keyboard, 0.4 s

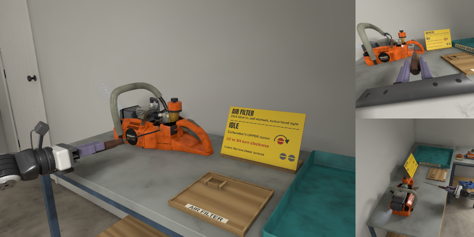R -235 236 657, 74 0 68, 67 -14 -73, 24. Base. Camera 364, -1 24 97, 100 4 0

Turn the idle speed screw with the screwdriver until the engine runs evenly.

> d21 r10 w62 k7 q14 l5 x13
